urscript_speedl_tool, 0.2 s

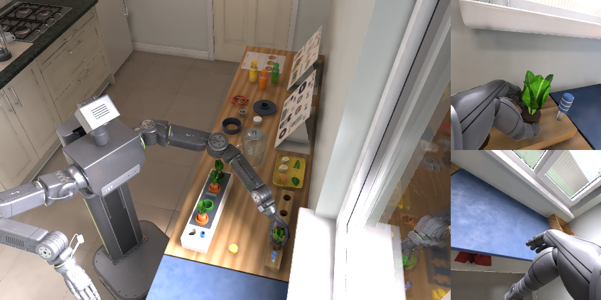R -453 1194 537, 0 100 0, 72 0 -69, 81, tips 13 -10 103, 18 89 104, 3 90 105, -11 90 102, -24 88 86. L 211 1378 825, -17 71 -69, -97 0 24, 34, tips 13 -16 104, 20 -62 105, 5 -62 105, -8 -34 56, -18 -33 50. Base. Camera 2306, 0 71 70, 100 0 0

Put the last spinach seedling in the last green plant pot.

speedl(in_tool([0.000, 0.000, 0.000, 0.00, 0.00, 0.00]), a=5) # right
rq_move(0) # right
set_thumb([0.000, 0.000, 0.000]) # right
set_index([0.000, 0.000, 0.000]) # right
set_middle([0.000, 0.000, 0.000]) # right
set_ring([0.000, 0.000, 0.000]) # right
set_little([0.000, 0.000, 0.000]) # right
speedl(in_tool([0.002, 0.000, 0.004, 0.00, 0.00, 0.00]), a=5) # left
rq_move(172) # left
set_thumb([-0.005, -0.009, 0.000]) # left
set_index([0.000, 0.014, 0.000]) # left
set_middle([0.000, 0.015, 0.000]) # left
set_ring([0.000, 0.000, 0.000]) # left
set_little([0.000, 0.000, 0.000]) # left
set_base([0.000, 0.000, 0.00])
